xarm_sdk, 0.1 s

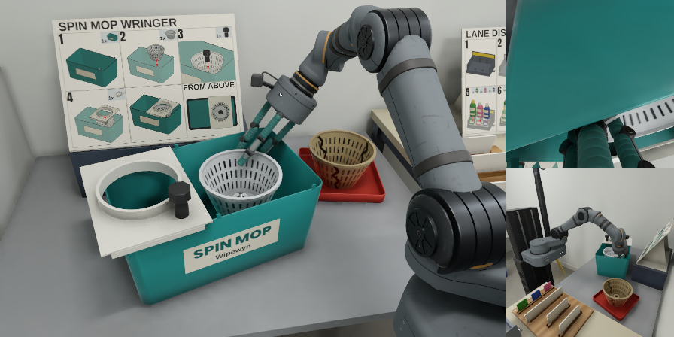R 568 348 157, -8 61 -79, -84 -47 -28, 34. Camera -190 466 691, 79 -14 -59, -16 -99 2
arm.set_servo_cartesian([567.9, 348.3, 156.9, -160.7, 33.4, -50.0])
arm.set_gripper_position(227)

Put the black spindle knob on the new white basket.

arm.set_servo_cartesian([569.0, 341.7, 170.9, -160.2, 32.4, -48.7])
